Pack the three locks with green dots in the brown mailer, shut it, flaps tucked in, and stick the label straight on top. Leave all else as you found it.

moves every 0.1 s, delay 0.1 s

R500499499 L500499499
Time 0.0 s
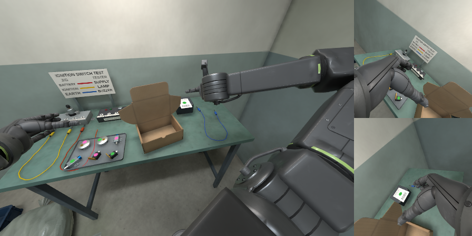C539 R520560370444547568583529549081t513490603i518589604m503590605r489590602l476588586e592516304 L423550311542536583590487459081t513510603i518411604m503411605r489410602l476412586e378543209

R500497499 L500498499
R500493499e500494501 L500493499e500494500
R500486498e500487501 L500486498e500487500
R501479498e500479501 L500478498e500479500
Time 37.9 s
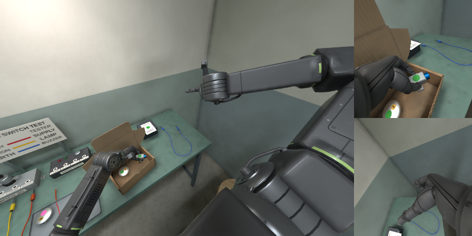C539 R520560370444547568583529549081t513490603i518589604m503590605r489590602l476588586e592516303 L447644342544589510522500402009t514476605i514446605m505462553r491464547l482465543e421612240

L500534498
L500540498
L500539498
L499534498
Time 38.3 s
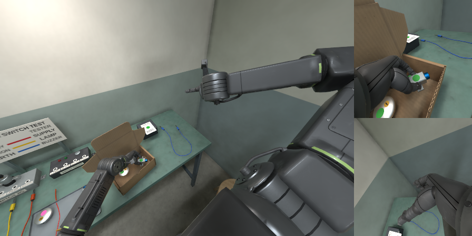C539 R520560370444547568583529549081t513490603i518589604m503590605r489590602l476588586e592516303 L447657342544589510522500402009t514476605i514446605m505462553r491464547l482465543e424614240

L500525498
L500517499
L500509499
hold
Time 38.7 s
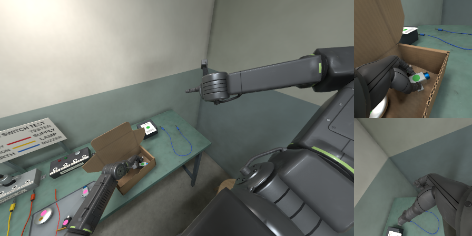C539 R520560370444547568583529549081t513490603i518589604m503590605r489590602l476588586e592516303 L447665342544589510522500402009t514476605i514446605m505462553r491464547l482465543e426615241

hold
hold
R502497503502497498500t500502501i500498501m500497500r500497500l500498501e499494495 Lt502484495i501516495
R505495508504493495500t500508501i500492501m500492500r500492500l500494503 Lt501495499i500505499
R508493515507489492500t500511501i500488501m500488500r500488500l500492504 Lt500501500i501500500
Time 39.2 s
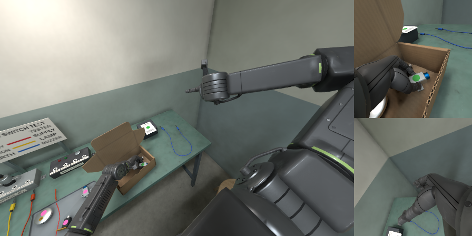C539 R520559370443547567582527551081t513491604i518588605m503588605r490588602l476586587e592515302 L447665342544589510522500402010t514476605i513445605m505462553r491464547l482465543e426615240

R509491519509486489500t500512500i500488500m500488500r500488500 L500497498t500501500i501499500
R507493520509484488500t500511500i500489500m500488500r500488500l500494503 L500491499t500501500i501498500
R504495520509483488500t500506500i500498500m500498500r500494500l500493502 L500481499t500502500i500498500
R500498517509483489500t501520498i500490499m500494499r500496500l501493501 L500465499t500506500i500495500m500500501r500501501l500501501
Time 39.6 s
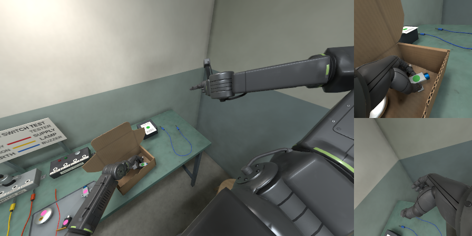C539 R522557377438549561574512566054t513506604i518572606m503573605r490572602l476578591e594515298 L447663342544589510522500402013t514478605i514443606m505462553r491464547l482465543e426614240

R496501516508483489500t500502500i500500499m500499500 L499451498t499505500i499495500m500501505r500502503
R493503514508482489500t501516498i500491499m500493499 L498441497501499500500m500500505r500501505l500501504
R489506513508482489500t499493500i500502500m500499500e499507510 L495437494501499501500t499496500i499504500m500501508r500501507l501501507e481490499
R485509511508482489500 L491437490503497503500t499492499i499507499m500500505l501501505e479490496
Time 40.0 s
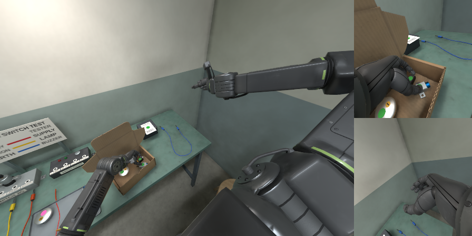C539 R521558383432552552559495581036t513519604i518566605m503568605r490570602l477572591e595517300 L446647341544589511523501403020t514483605i513438606m505463558r492466551l482466546e421613239

R482512510508482489500e500519518 L486438486505496505500t499496500i499503500e477489493
R479515508508481490500e503529520 L483439485507494505500t500495499i500505499m500500501e471485491
R477517506507481490500e504536522 L481439485507493506500t500501500i500501500l500500501e471483493
R476520505507482490500e503541523 L481440486507492507500t500501500e476483496
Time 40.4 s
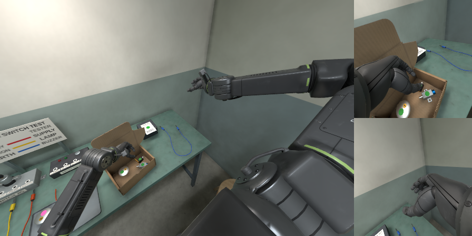C539 R514563387429557541537481591047t512509604i518569605m503569605r490570602l477572591e596525306 L441625338538591519528508404010t513477604i513444605m505463562r492466555l482467550e411608236

R474521504508482490500e501546523 L480441487508491507500i500499500e482485499
R472524502508482491500e499551523 L477442489509489508500i500499500e479480500
R469526500508481491500e495553522 L473445491509487509500e471469500
R467529498508481491500 L466451497510487510500e470466499
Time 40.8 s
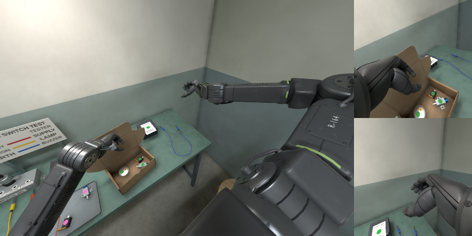C539 R505571389428562530513469594048t512509604i518569605m503569605r490570602l477572591e595542314 L433604334526591532538521410012t513478604i513444605m505464562r492466555l482467550e403601236

R466532497508481491500 L460460502511488509500e477472498
R467534495509481492500 L459473507510491507500
R467536492509481493500 L465485509508494505500
R466537489509480493500 L477493507505496503500
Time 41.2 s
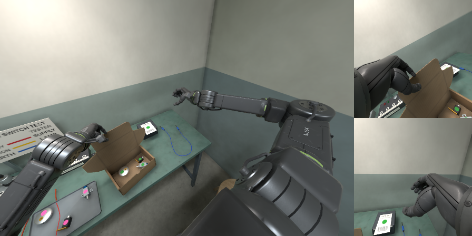C539 R493583388429568520488460591048t512509604i518569605m503569605r490570602l477572591e591564319 L420592336512588545547535419012t513478604i513444605m505464562r492466555l482467550e397594234

R465538486509480493500 L489497503
R466539483510480494500
R467541481510480495500
R468543477509480496500
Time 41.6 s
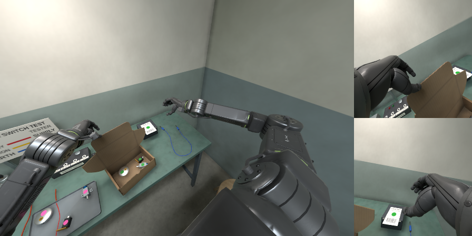C539 R481598383431572510463453580048t512509604i518569605m503569605r490570602l477572591e584575323 L415591338509587548548539421012t513478604i513444605m505464562r492466555l482467550e397594234

R469543474509480496500
R470544470509480496500
R471544467509479497500
R472544463508479497500
